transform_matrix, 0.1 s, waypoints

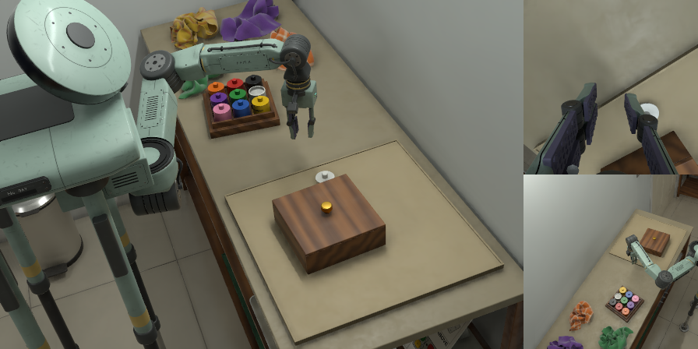R 655 176 119, 0 1 -100, 83 -56 -1, 33. Base. Camera 201 -1272 1290, 16 74 -65, 94 -31 -12
matrix: 0.555 0.832 -0.004 0.655 0.832 -0.555 0.006 0.176 0.002 -0.007 -1.000 0.119; gripper: 0.033
base: 0.000 0.000 0.000

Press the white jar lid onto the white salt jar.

matrix: 0.557 0.830 -0.004 0.664 0.830 -0.557 0.003 0.125 0.000 -0.005 -1.000 0.111
